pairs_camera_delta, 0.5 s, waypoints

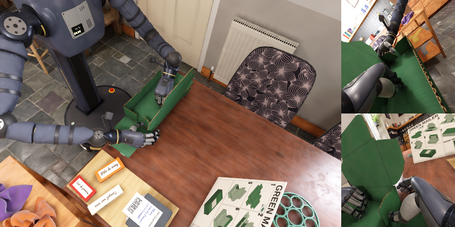R -93 65 928, 52 -31 80, 82 44 -36, 67, tips 14 5 124, 21 87 125, 4 88 125, -13 88 122, -27 86 110. L -53 -53 1038, -7 71 70, 40 -63 67, 0, tips 13 -47 122, 22 -48 125, 4 -49 124, -13 -51 121, -27 -53 109. Base. Camera 1612, 6 -54 -84

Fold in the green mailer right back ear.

R: position x=+24 y=-15 z=+3 rotation rx=+8.9 ry=-1.5 rz=+1.2 grip=-38 thumb thumb_x=+2 thumb_y=+26 thumb_z=-2 index index_x=+0 index_y=-15 index_z=+0 middle middle_x=+0 middle_y=-9 middle_z=+0 ring ring_x=+0 ring_y=-9 ring_z=+0 little little_x=-1 little_y=-4 little_z=-1 | L: position x=-1 y=+10 z=+21 rotation rx=+1.7 ry=+0.0 rz=+0.1 thumb thumb_x=+6 thumb_y=-25 thumb_z=-14 index index_x=-2 index_y=+16 index_z=-9 middle middle_x=+1 middle_y=+8 middle_z=-4 ring ring_x=+0 ring_y=+0 ring_z=+0 little little_x=+0 little_y=-1 little_z=+0 | base forward=+0 left=+0 turn_left=+0.0
